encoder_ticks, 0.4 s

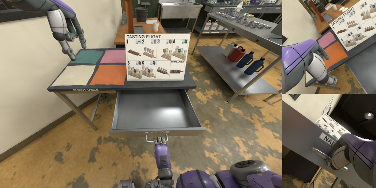R joints 42 34 -110 100 -74 -99 118, 299 -86 743, 76 2 -65, 65 2 76, 0, tips 15 42 123, 22 51 124, 4 49 123, -13 53 120. L joints 122 57 -60 125 81 -103 63, 439 186 1198, 0 0 -100, -100 0 0, 38, tips 15 -10 124, 15 -83 125, 6 -43 74, -10 -40 66. Torso joints 447. Base. Head 0 50. Camera 158 0 1327, 64 0 -77, 0 -100 0
2531,2436,795,3186,1201,927,3394,0,15,42,123,22,51,124,4,49,123,-13,53,120,3440,2696,1365,3470,2964,880,2763,38,15,-10,124,15,-83,125,6,-43,74,-10,-40,66,447,0,0,2048,2047,2616

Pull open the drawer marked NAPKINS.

2531,2440,794,3202,1196,921,3384,0,15,39,123,22,53,124,4,51,123,-13,55,120,3440,2696,1365,3471,2965,880,2764,38,15,-10,124,15,-83,125,6,-44,74,-10,-40,66,447,0,0,2048,2047,2616
